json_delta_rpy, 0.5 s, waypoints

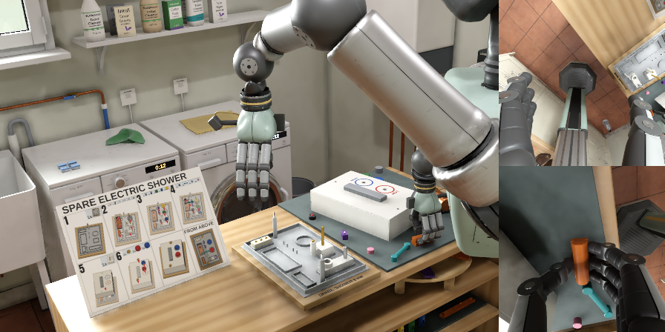R 130 -544 35, -2 3 -100, -57 82 4, 18, tips 0 -19 146, 23 16 147, 0 16 147, -23 16 147. L 484 -27 438, 0 0 -100, 0 -100 0, 126, tips 0 76 145, 23 -74 147, 0 -74 147, -23 -74 147. Base. Camera 232 1002 903, 24 -89 -38, -97 -23 -6

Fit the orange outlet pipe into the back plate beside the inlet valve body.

{"right": {"position": {"x": 3.4, "y": 1.6, "z": 11.8}, "rotation": {"roll": 0.3, "pitch": 0.1, "yaw": -0.3}, "grip": 0.00, "thumb": {"thumb_x": 0.0, "thumb_y": 22.0, "thumb_z": -11.0}, "index": {"index_x": 0.0, "index_y": -11.5, "index_z": -5.1}, "middle": {"middle_x": 0.0, "middle_y": -11.9, "middle_z": -4.9}, "ring": {"ring_x": 0.0, "ring_y": -11.6, "ring_z": -5.0}}, "left": {"position": {"x": 0.3, "y": -0.3, "z": -0.2}}, "base": {"forward": 0.1, "left": 0.1, "turn_left": 0.0}}
